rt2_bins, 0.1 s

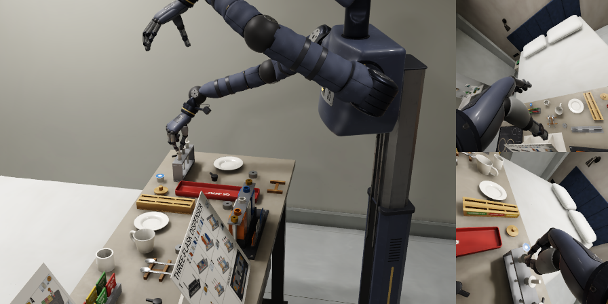R 566 -508 137, 0 0 -100, 90 43 0, 0, tips 15 38 124, 16 56 125, 6 44 71, -10 40 62, -21 39 57. L 591 -110 676, 0 0 -100, -100 0 0, 96, tips 15 12 123, 21 -106 124, 4 -106 125, -13 -107 122, -28 -104 102. Base. Camera 625 1643 1183, -11 -89 -45, -99 13 -2

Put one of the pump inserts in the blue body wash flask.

0 128 128 136 128 128 128 254 128 128 128 128 128 128 128 128 128 128 128 127 128 128 128 128 128 128 128 128 128 0 128 128 128 128 128 128 128 128 128 128 128 128 128 128 128 128 128 128
